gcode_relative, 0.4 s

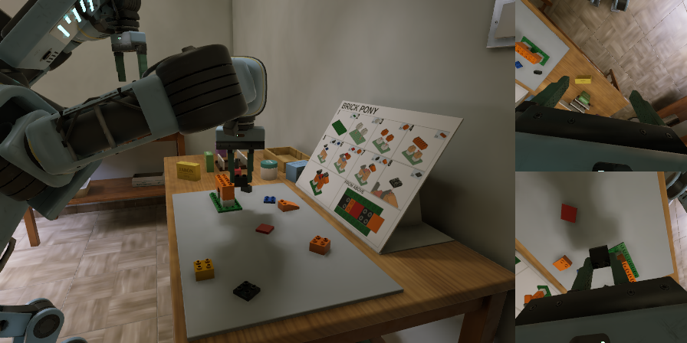R 500 -355 106, -1 0 -100, -67 75 1, 31. L 478 52 334, 0 0 -100, 0 100 0, 110. Base. Camera -32 -850 347, 73 61 -30, 64 -77 0

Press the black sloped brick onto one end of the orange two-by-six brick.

T1 G91 G1 X4.0 Y45.1 Z-5.1 A-0.1 B-0.3 C14.1 S19.5
